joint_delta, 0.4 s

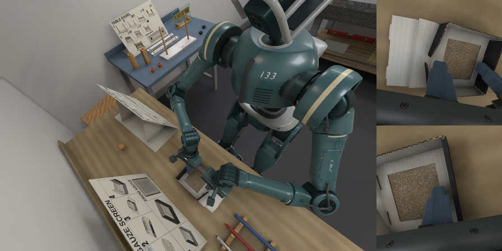R joints 44 23 -71 102 -145 81 62, 445 -26 28, 32 15 -94, 16 -98 -11, 0. L joints 28 32 -44 114 -136 86 63, 429 99 67, 24 -29 -92, 13 -93 33, 0. Torso joints 432. Base. Camera 526 289 846, -24 -53 -81, -78 60 -16

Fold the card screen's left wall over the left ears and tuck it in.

R465525517483517411479500 L558536468448547626443501 B500500500
